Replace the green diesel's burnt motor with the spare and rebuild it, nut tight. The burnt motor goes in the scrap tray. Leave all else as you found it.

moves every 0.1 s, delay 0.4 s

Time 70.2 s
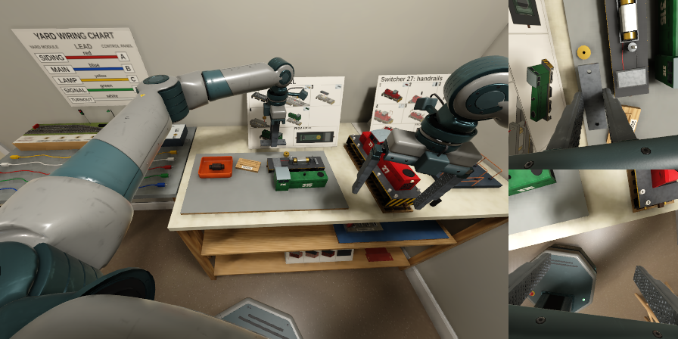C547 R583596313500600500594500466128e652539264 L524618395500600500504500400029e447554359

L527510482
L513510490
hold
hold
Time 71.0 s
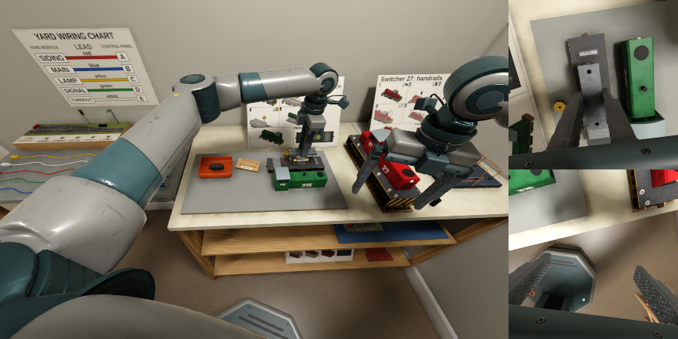C547 R583597313500600500594500466128e651539264 L549619380500600500504500400029e467554357

L499504499
L499506499
L499506499
L499506499
L499506499
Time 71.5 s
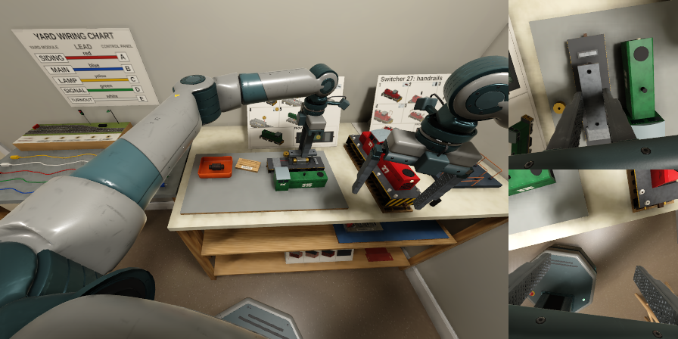C547 R583596313500600500594500466128e651539264 L549619380500600500504500400029e467554357

L499507499
L499507499
L499506499
L499506499
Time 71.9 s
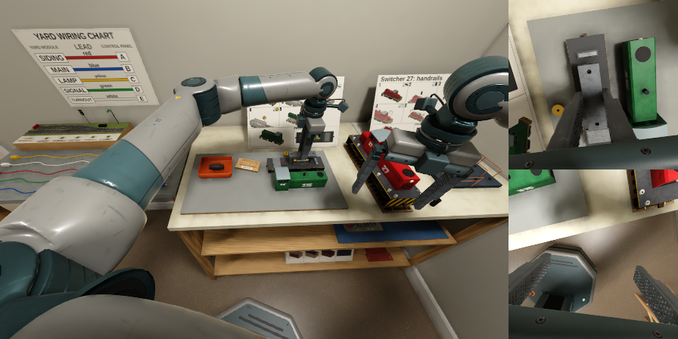C547 R583597313500600500594500466128e651539264 L549621380500600500504500400029e467555357

L499506499
hold
hold
hold
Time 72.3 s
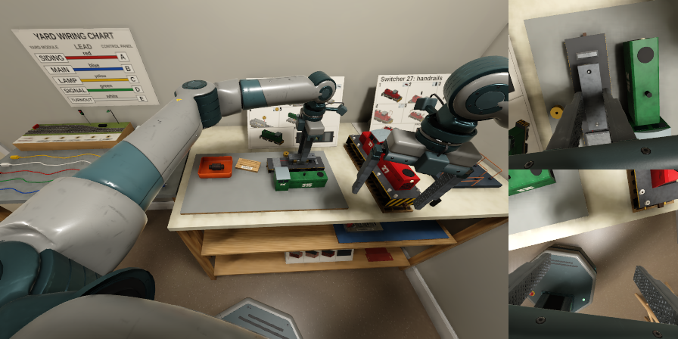C547 R583597313500600500594500466128e651539264 L549624380500600500504500400029e467557357

L499499499
hold
hold
hold
L499498499
